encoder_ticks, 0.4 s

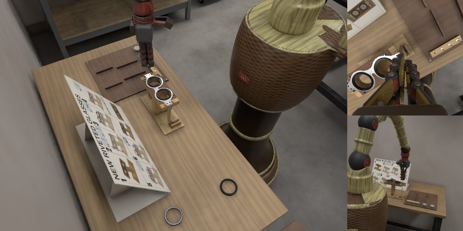R joints 22 18 33 97 -1 32 12, 523 -201 196, 0 -1 -100, -55 -83 1, 1. Torso joints 415. Base. Camera 860 465 858, -34 -49 -80, -83 56 1
2299,2252,2419,3149,2038,2415,2188,1,415,0,0,2048

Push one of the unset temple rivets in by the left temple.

2286,2263,2420,3139,2046,2409,2194,0,415,0,0,2048
